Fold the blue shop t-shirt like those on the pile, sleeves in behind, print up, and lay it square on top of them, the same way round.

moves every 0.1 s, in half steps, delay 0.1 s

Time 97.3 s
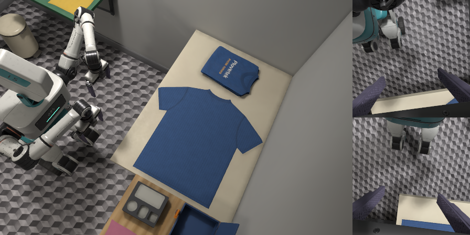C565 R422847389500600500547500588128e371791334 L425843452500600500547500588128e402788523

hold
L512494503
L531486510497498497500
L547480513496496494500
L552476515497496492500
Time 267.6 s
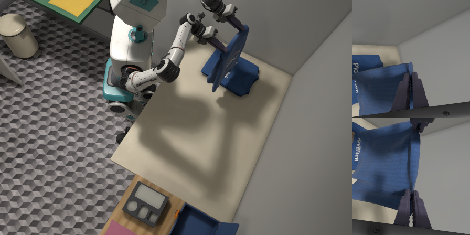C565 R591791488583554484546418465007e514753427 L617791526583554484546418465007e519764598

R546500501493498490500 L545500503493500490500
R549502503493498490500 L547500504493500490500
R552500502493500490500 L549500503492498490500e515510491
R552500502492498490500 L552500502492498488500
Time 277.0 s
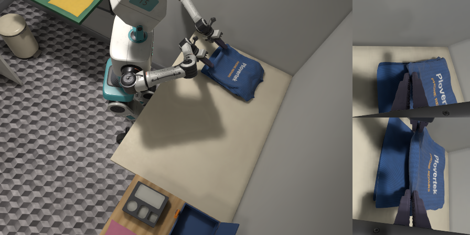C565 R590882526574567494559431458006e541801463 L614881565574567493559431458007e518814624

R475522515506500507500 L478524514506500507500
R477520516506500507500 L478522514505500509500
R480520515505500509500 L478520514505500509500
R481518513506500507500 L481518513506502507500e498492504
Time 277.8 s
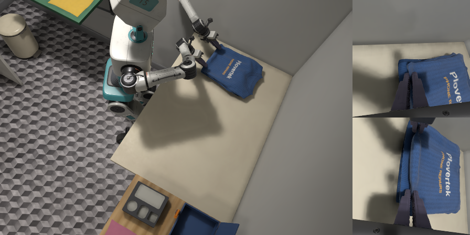C565 R581889531567574498565440453007e541806465 L606889570567574498565440453007e516813625

R497504503501500503500
hold
hold
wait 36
R497502501 L497502503
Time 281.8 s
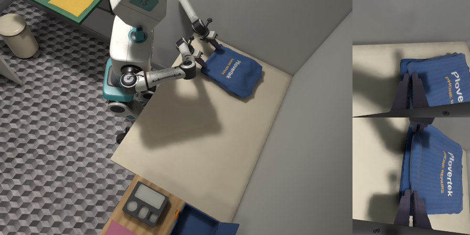C565 R581890531566575498566441453007e541807465 L606889570567575498565441453007e516813625

R494500504502500501500 L493502506501500503500
R490498508 L490500508503498503500
R490498508501498503500 L487500509
R490498507 L489500510
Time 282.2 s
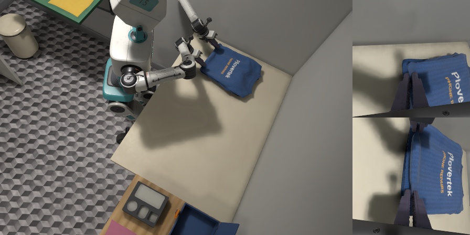C565 R579889532566575499566442453007e541806466 L604889571566575499566442453007e514813626

R493498506 L492500507501500503500
R496500505502500501500 L496500505
R498500504 L497500503
hold
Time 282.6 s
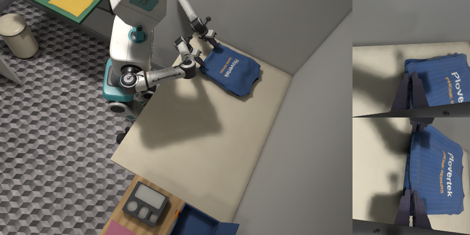C565 R578889533565576500567442453006e541806466 L603889572565576499566442452007e513813627

hold
hold
R503498499502500501508 L503500499501500503507
R504496495500500500516 L503498497500500500515
R507496494 L506496496
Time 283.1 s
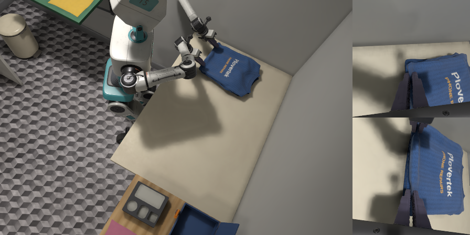C565 R578889533565576500567443452006e541806465 L603889572565576499566442452007e513813627

R506496496500500500524 L506496496500500500523
R507494494 L507494494
R507494494 L507492494
hold
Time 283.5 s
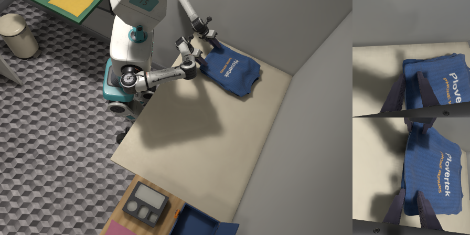C565 R579888532565576500567443453030e542805464 L604887571565576500567443452030e515813626

hold
hold
R500498500 L500498500
R495498502 L497496501
R489496504501500503500 L492496503501500503500
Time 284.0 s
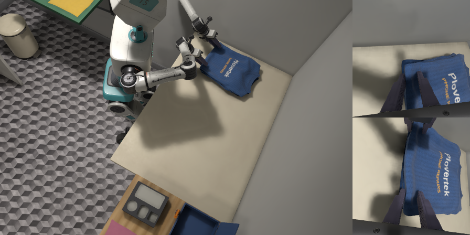C565 R579887532565576500567443452030e541805464 L604887571565576499567443452030e514812626

R484494506 L484494506
R481490507501500503500 L479492508501498503500
R476488509503500503500 L474490508503500503500
R475486506503500503500 L475486506503500503500
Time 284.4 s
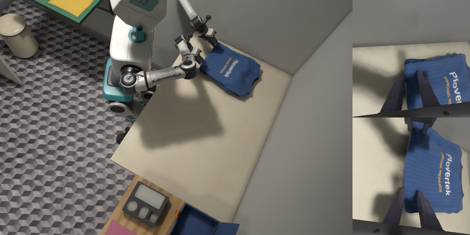C565 R575885534563577501568445452030e541804464 L600885573563577501568445452030e512811628

R481486502503500503500 L480484504503500503500
R485484500503500503510 L485484500503500503510e497482501
R488480497503500503500 L488482497503500503500e501482498
R493476492503500503525 L493476492503500503525
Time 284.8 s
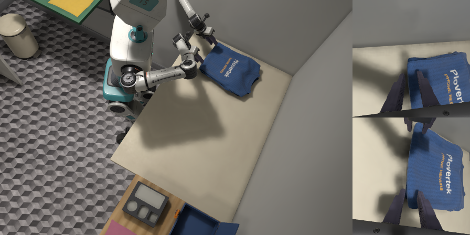C565 R571881534562579503569448451036e541802462 L596881573562579502569447451033e510809629

R492470488503500503500 L492468488503500503500
R491464485503500503515e499470478 L492462483503500503516
R490458484502500505500 L490458484502500505500
R490454484500500504515 L490456484502500505515
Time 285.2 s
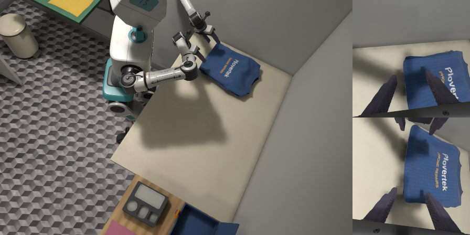C565 R570874531559581505571451450070e542796457 L595874570559580504571450450070e512805628

R490452482501500503500 L490454482503500503500
R490452482501500503515 L490452482504500502515
R492452483501502503500 L490450482
R491452485501502503510 L491452485501500503510
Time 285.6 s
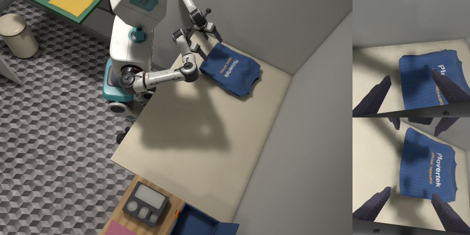C565 R568863527557582505572453449100e541790451 L592863566558581505571452449100e513801626

R493452486 L495454487e504472491
R496454485500500500503 L498454486500500500503
R500454485 L499452484
R503454484500500500504 L501452483500500500504
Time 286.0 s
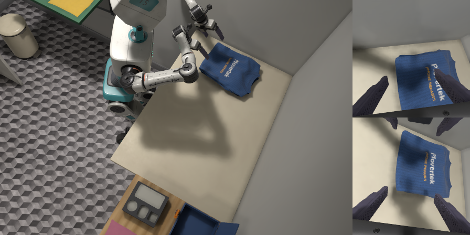C565 R567853524557582505572453449114e539785447 L591853563557582505572453449113e514796624

R503454484 L505452485
R506452483500500500503 L508452484500500500504
R510450483 L508452482
R511450481500500500504 L511450481500500500503
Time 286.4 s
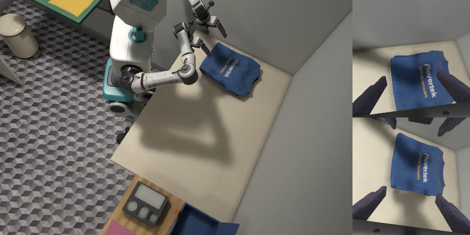C565 R568842520557582506572453449121e538781442 L593842559557582505572453449121e517791621

R513450482 L514450480
R515450481500502500504 L515448481500500500504e511470476
R515448481 L515448481
R515450483 L515452483
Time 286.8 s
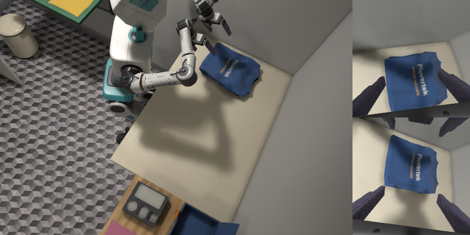C565 R571831516557582506572454448128e536777437 L596831555557582505572453449128e519785615

R509470489 L509470489
hold
hold
hold
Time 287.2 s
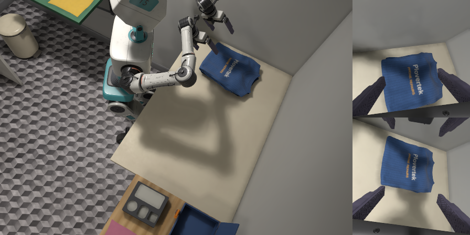C565 R572827514557582505572453448128e535776436 L597827554557582505572453449128e520784613

R500500500
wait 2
L499502502
hold
L500502500
hold
